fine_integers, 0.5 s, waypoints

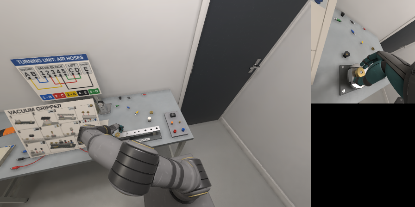R 364 307 933, 0 0 -100, 72 -70 0, 36, tips 12 15 105, 18 63 105, 4 63 105. Base. Camera 18 143 1518, 68 -15 -72, -21 -98 0
36402,30745,93343,28901,12232,-75,3603,1214,1469,10455,1773,6332,10520,375,6333,10538,0,0,0

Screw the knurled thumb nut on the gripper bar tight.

36315,30840,93331,26614,16616,-68,1979,1270,2101,10410,1771,5373,10521,377,5349,10541,0,-2,0
